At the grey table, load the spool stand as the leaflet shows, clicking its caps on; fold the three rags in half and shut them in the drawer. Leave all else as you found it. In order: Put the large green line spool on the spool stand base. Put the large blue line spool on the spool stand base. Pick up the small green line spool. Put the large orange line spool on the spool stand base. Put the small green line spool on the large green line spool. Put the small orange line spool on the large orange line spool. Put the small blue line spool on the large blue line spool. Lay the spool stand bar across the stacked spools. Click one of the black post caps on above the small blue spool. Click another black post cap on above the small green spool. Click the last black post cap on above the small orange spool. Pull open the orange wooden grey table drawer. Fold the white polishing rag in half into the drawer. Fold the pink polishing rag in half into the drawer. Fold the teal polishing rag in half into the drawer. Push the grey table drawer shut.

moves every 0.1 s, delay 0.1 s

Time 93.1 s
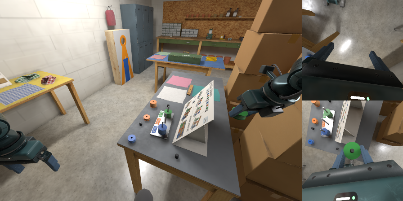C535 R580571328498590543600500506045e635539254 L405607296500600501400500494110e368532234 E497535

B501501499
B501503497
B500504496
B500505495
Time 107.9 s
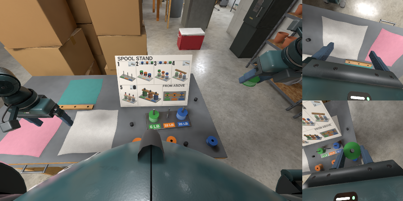C550 R586566326500591542600500501045e636533249 L409603303502600501400502499110e368528242 E500550

L505508497500500495500
L508509497500500494500
L513511497500501493500e499521497
L517512498500502493500e500531496
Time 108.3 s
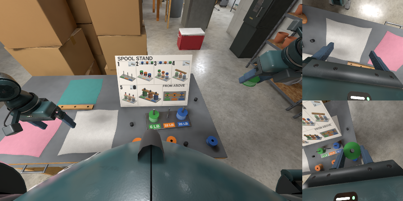C550 R586566326500591542600500501045e636533249 L412606302510599501401510499110e367534240 E500550

L522514499500503491500e501535499
L527513501500504490500e502532502
L534512502500506490500e504534507
L539511503501508490500e507534512
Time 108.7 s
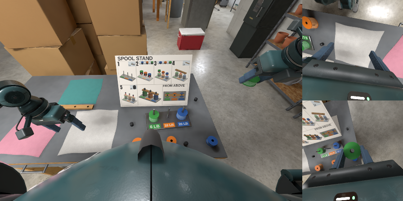C550 R586566326500591542600500501045e636533249 L421611302522598500403522504110e368545240 E500550

L545510504501511489500e509533518
L550507504501514489500e512533524
L554504505502516490500e515531529
L558501503503518491500e518527534
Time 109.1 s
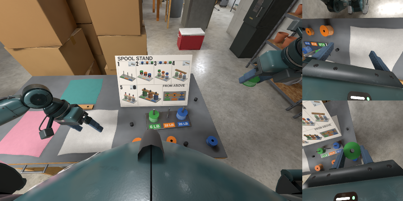C550 R586566326500591542600500501045e636533249 L444615304537593496410537524110e373562250 E500550

L559498502504520493500e520521539
L557495499505522495500e522515543
L554493498506523497500e524509545
L551493495506524498500e526503545
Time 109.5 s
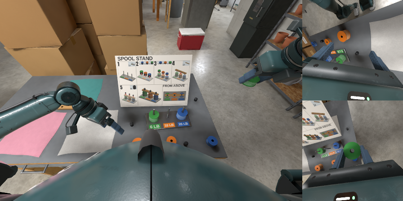C550 R586566326500591542600500501045e636533249 L465614304542590490423541548110e380568263 E500550

L545493493506524500500e528496545
L539494491507524503500e529489544
L533495491508524505500e529484542
L526497492509523506500e529480538
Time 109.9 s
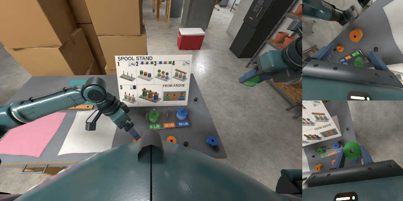C550 R586566326500591542600500501045e636533249 L483611301535592485444534576110e391568282 E500550

L519499493508521508500e528478534
L514500494508519509500e528476531
L509501497508518509500e526475526
L504501499508516509500e523474521
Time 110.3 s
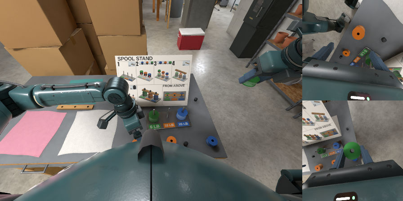C550 R586566326500591542600500501045e636533249 L491611298520597488466518592110e403558297 E500550

L500501500508513509500e521475517
L499502501507511508500e519477514
L498501501505509507500
L497500502504507506500e512486507
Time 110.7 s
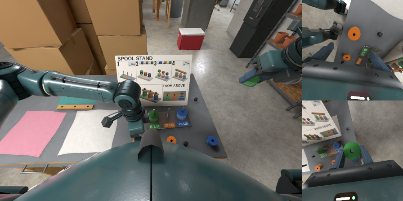C550 R586566326500591542600500501045e636533249 L491611299506600496483505598110e412548305 E500550

L497501502503506505500
L499501502502504503500e507490504
hold
L500499500
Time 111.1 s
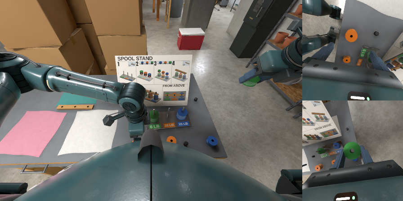C550 R586566326500591542600500501045e636533249 L490612299500600500490500600110e416544307 E500550

hold
hold
L499508498500500500497
L498516496500500500493
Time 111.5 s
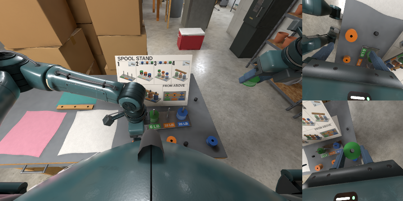C550 R586566326500591542600500501045e636533249 L490612299500600500490500599110e416543307 E500550

L497521494
L497523494500499500496
L497525495
L498527496500500500496
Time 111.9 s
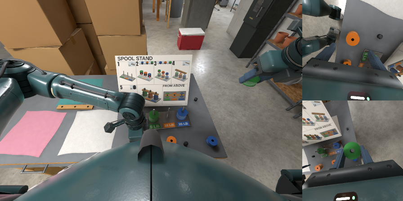C550 R586566326500591542600500501045e636533249 L489622297500600500489500599099e416549306 E500550

L498528497
L500528498501500500497
L500526500
L500524500500500500500
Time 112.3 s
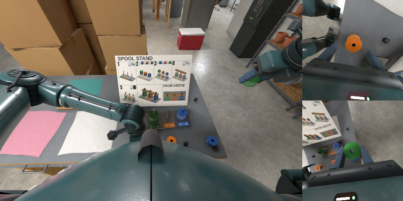C550 R586566326500591542600500501045e636533249 L488633296500600501489499599092e417556305 E500550

L500522500
L500519500
L500512500
L500504501500500500497
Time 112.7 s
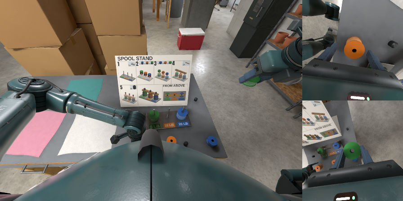C550 R586566326500591542600500501045e636533249 L488641296500600500490500599092e418560304 E500550

hold
hold
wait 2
L500500499500500500496
hold
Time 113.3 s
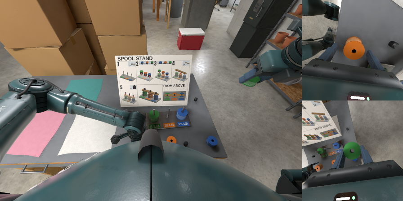C550 R586566326500591542600500501045e636533249 L488641296500600500490500599085e418560304 E500550

L500500500500500500496
hold
L500500500500500500496
hold
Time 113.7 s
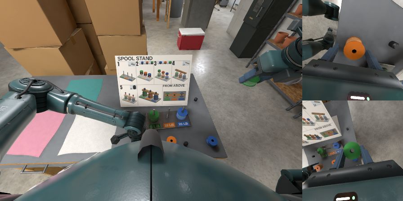C550 R586566326500591542600500501045e636533249 L488641296500600500490500599081e418560304 E500550

L500500500500500500496
hold
L500500500500500500496
hold
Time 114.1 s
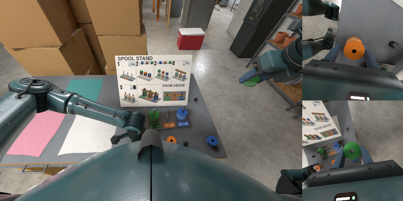C550 R586566326500591542600500501045e636533249 L488641296500600500490500599069e418560304 E500550

L500500500500500500496
hold
L500500500500500500496
hold
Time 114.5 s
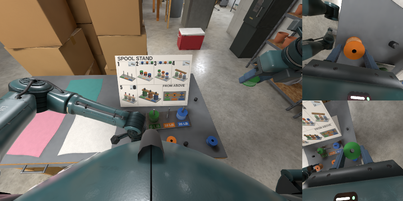C550 R586566326500591542600500501045e636533249 L488641296500600500490500599061e418560304 E500550

L500500500500500500496
hold
L500500500500500500496
hold
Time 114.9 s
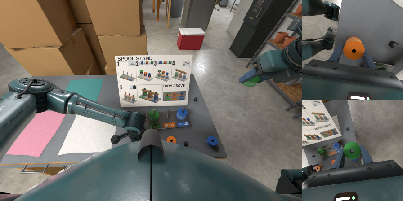C550 R586566326500591542600500501045e636533249 L488641296500600500490500599053e418560304 E500550

L500500500500500500496
hold
L500500500500500500496
hold
L500500500500500500505
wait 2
L501489500
L503478502e500485505
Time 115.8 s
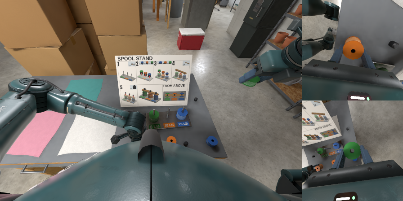C550 R586566326500591542600500501045e636533249 L488641296500600500490500599052e418560304 E500550

L505472504
L507471505
L509472506
L511474508
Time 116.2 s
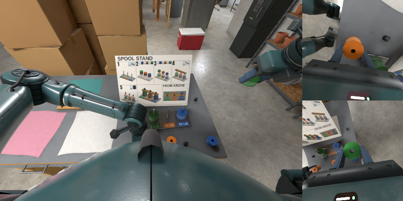C550 R586566326500591542600500501045e636533249 L490630298500600500489500599052e419554306 E500550

L515476512
L519476516
L523477520
L527478523
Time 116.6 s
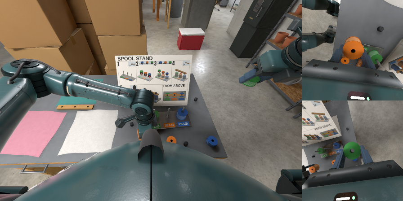C550 R586566326500591542600500501045e636533249 L499618304500600500489500599052e425548309 E500550

L529481525
L530483527
L529486527
L528489526e527494503
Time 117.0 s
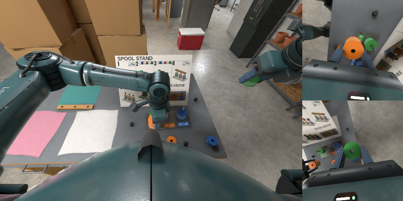C550 R586566326500591542600500501045e636533249 L510611315499600500489500599052e436545312 E500550

L528491525500500499500e526495502
L527493525e527496501
L525494524e527497500
L524494524
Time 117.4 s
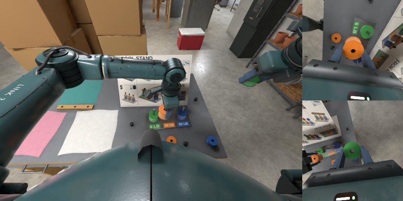C550 R586566326500591542600500501045e636533249 L520608324500600500489500599052e445544312 E500550

L523496522
L522497521
L520498520
L517499518
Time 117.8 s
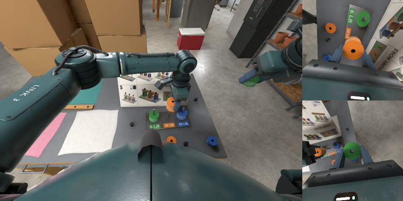C550 R586566326500591542600500501045e636533249 L530607335500600500489500599052e460544311 E500550

L510500511
hold
hold
hold
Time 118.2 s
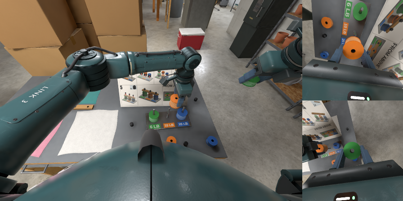C550 R586566326500591542600500501045e636533249 L533607338500600500489500599052e463544310 E500550

L498503500
L496507500
L494510500
L492510500
